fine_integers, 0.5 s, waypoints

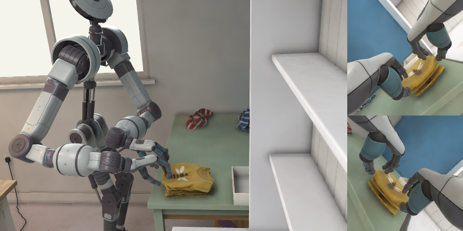R 509 -451 874, 51 17 -84, 65 56 51, 30, tips 21 33 153, 30 84 155, 6 83 155. L 463 -325 878, 51 17 -85, -86 2 -51, 31, tips 21 -32 153, 30 -84 155, 6 -83 154. Base. Camera 971 -1756 1685, -27 90 -35, 96 26 -7
50909,-45135,87442,11923,24015,5557,3031,2138,3266,15312,2964,8360,15514,584,8314,15484,46301,-32504,87757,-18716,18327,-3511,3106,2121,-3207,15323,2981,-8359,15458,572,-8346,15444,0,0,0

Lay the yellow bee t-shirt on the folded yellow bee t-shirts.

55414,-46070,98462,13581,26254,2651,3015,2122,3237,15355,2961,8386,15477,585,8358,15467,48621,-26831,98893,-21183,20194,-1632,3001,2124,-3307,15316,2977,-8338,15452,575,-8345,15439,-10,4,1
